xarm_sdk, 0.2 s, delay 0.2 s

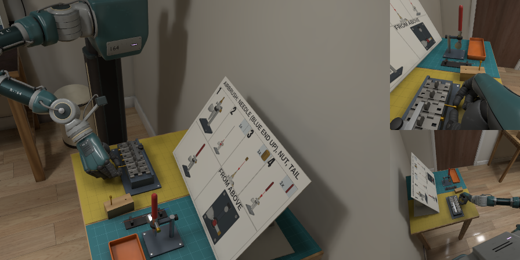R 517 -186 28, 16 55 -82, 96 -28 0, 1, tips 18 33 106, 19 55 108, 7 43 70, -10 41 62, -21 40 56. Camera 1161 -407 703, -64 47 -61, 55 83 7
arm.set_servo_cartesian([516.8, -186.5, 27.9, -179.8, -35.2, 73.6])
arm.set_gripper_position(8)
arm.move_thumb(17.7, 33.3, 106.1)
arm.move_index(18.8, 55.1, 108.5)
arm.move_middle(6.5, 43.4, 70.5)
arm.move_ring(-9.8, 40.9, 62.5)
arm.move_little(-21.0, 39.7, 56.3)

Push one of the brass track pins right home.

arm.set_servo_cartesian([516.9, -186.6, 27.9, -179.8, -35.2, 73.6])
arm.set_gripper_position(44)
arm.move_thumb(17.7, 31.8, 106.0)
arm.move_index(17.9, 61.2, 107.9)
arm.move_middle(6.5, 43.3, 72.9)
arm.move_ring(-9.8, 40.9, 64.5)
arm.move_little(-21.1, 39.7, 58.8)
